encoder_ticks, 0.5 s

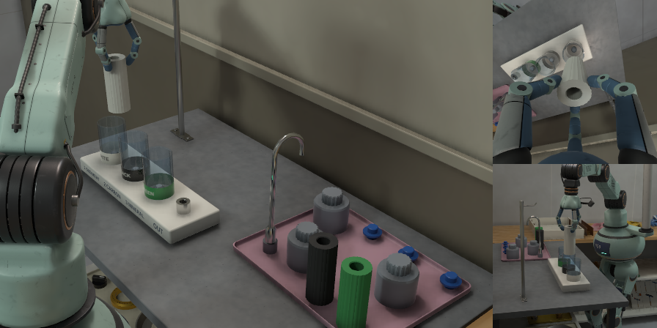R joints -30 52 37 -3 88 16, 583 325 1107, 0 -2 -100, 97 24 -1, 44, tips 0 -31 146, 25 15 146, -26 15 147. Torso joints 313. Base. Camera -549 -625 1647, 77 41 -49, 48 -88 0
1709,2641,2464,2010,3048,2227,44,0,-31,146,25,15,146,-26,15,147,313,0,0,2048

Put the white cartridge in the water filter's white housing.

1696,2645,2468,2009,3035,2246,30,0,-13,140,3,2,136,-4,3,136,313,0,0,2048
